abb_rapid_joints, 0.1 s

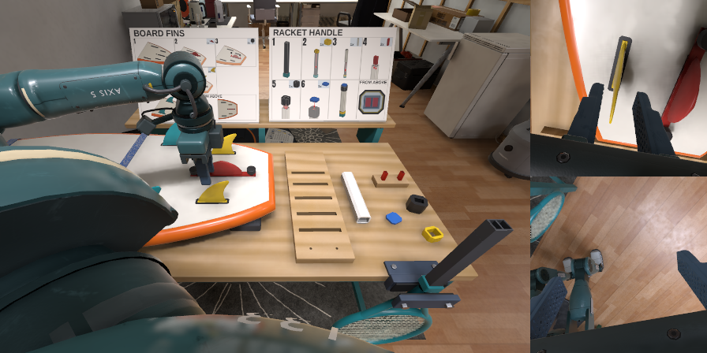R joints -21 124 28 90 122 -92 16, 424 -416 327, 0 0 -100, 0 -100 0, 110. L joints 62 95 -59 128 -86 91 -17, 306 389 164, 0 0 -100, 77 63 0, 30. Torso joints 373. Base. Head 39 43. Camera 93 52 507, 57 46 -68, 63 -78 0
T_ROB_R: MoveAbsJ [-20.8,124.2,27.7,90.5,121.8,-92.3,15.5], vmax, fine, tool0;
T_ROB_R: g_MoveTo 110.0;
T_ROB_L: MoveAbsJ [62.3,95.1,-58.6,128.2,-85.9,91.3,-16.9], vmax, fine, tool0;
T_ROB_L: g_MoveTo 30.4;
Set_torso [373.4];
Set_base [0.0,0.0,0.0];
Set_head [39.1,43.0];

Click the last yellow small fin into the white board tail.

T_ROB_R: MoveAbsJ [-20.9,124.3,27.7,90.4,121.8,-92.3,15.5], vmax, fine, tool0;
T_ROB_L: MoveAbsJ [66.5,88.8,-52.3,125.8,-81.9,101.7,-13.0], vmax, fine, tool0;
Set_base [-0.1,-0.1,0.0];
